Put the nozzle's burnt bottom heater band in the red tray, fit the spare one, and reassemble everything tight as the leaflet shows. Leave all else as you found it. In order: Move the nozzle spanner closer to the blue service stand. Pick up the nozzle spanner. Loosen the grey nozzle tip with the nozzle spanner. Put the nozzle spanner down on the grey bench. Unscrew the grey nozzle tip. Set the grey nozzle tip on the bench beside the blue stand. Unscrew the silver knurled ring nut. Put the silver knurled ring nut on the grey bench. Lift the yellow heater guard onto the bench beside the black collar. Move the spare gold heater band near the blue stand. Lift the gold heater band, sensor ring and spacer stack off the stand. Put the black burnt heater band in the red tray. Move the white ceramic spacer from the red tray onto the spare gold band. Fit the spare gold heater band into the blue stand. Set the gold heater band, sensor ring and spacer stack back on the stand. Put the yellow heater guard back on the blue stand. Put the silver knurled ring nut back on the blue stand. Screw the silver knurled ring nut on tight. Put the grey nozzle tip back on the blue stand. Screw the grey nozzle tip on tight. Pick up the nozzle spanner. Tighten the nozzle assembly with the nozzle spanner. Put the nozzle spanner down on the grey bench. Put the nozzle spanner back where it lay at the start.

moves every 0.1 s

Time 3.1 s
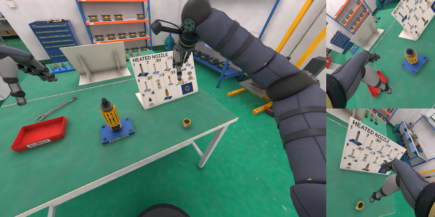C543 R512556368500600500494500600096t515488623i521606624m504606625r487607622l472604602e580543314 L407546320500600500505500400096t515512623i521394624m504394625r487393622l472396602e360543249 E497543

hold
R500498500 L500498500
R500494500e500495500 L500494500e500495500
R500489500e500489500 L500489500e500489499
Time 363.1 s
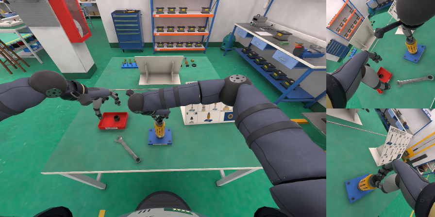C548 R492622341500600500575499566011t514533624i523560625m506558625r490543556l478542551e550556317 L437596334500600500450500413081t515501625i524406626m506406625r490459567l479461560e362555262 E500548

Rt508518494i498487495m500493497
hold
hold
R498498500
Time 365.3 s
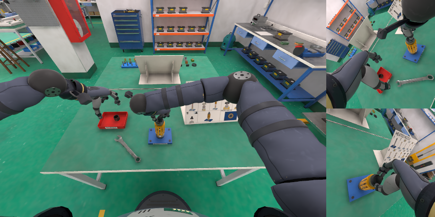C548 R491621341500600501566500575030t515525624i524570626m506569625r490541565l479540559e552554317 L437595334500600500450500413081t515501625i524406626m506406625r490459567l479461560e362555262 E500548

R501499500500447500500r500499501 Le500499500
R501499500500445500500
R501499500500445501500
R501501499500446500500
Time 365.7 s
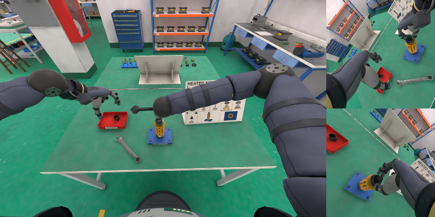C548 R491621341500600500483500599030t515525624i524570626m506569625r490540566l479539560e570547315 L437595334500600500450500413081t515501625i524406626m506406625r490459567l479461560e362554263 E500548

R500499500500447500500e540491488
R500500500499449501500
R500499500499458501500e517485492
R500499501500468501500e505479495
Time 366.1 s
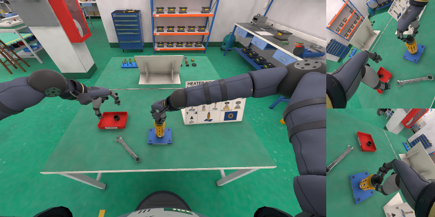C548 R491621341501600500425501567030t515525624i524570626m506569625r490540566l479539560e582543311 L437595334500600500450500413081t515501625i524406626m506406625r490459567l479461560e362554262 E500548

R500499501500474501500
R500499501500476501500
R500499501500476501500
R500499501500475501500e510523500
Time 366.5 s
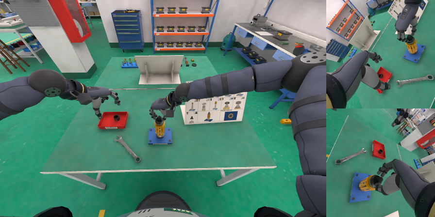C548 R491621341500600500407500536030t515525624i524570626m506569625r490540566l479539560e582538310 L437595334500600500450500413081t515501625i524406626m506406625r490459567l479461560e362554262 E500548

R500500500500474500500e512542501
R501501500500473500500e508547501
R500500500500470500500e500546501
R500500500500462500500e489548502
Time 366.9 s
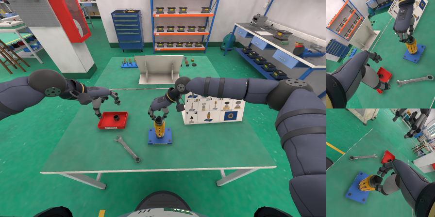C548 R491621341500600500400500494030t515525624i524570626m506569625r490540566l479539560e585556311 L437595334500600500450500413081t515501625i524406626m506406625r490459567l479461560e362554262 E500548

R500500500500454500500
R500501500500448500500
R499501500500446500500
R499500500500445500500e445499511
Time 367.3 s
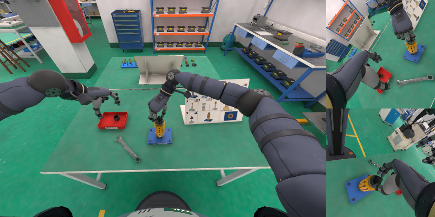C548 R491621341499600499431499427030t515525624i524570626m506569625r490540566l479539560e570567314 L437595334500600500450500413081t515501625i524406626m506406625r490459567l479461560e362554262 E500548

R499500500501445499500e442488509
R499499500501445499500
R500499500501444499500
R500500500501444499500e451490496
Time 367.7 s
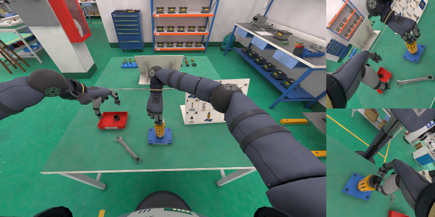C548 R491621341499600499506499400030t515525624i524570626m506569625r490540566l479539560e547564316 L437595334500600500450500413081t515501625i524406626m506406625r490459567l479461560e362554262 E500548

R501500501501449498500
R502499502502468498500
R503499503502487499500
hold
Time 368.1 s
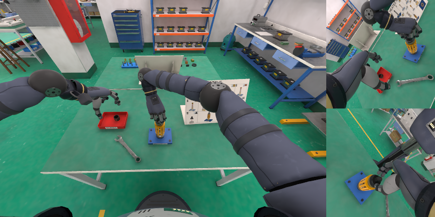C548 R492621341500600499543500410030t515525624i524570626m506569625r490540566l479539560e537562315 L437595334500600500450500413081t515501625i524406626m506406625r490459567l479461560e362554263 E500548

hold
hold
Rt500504500i500494500m500495500
hold
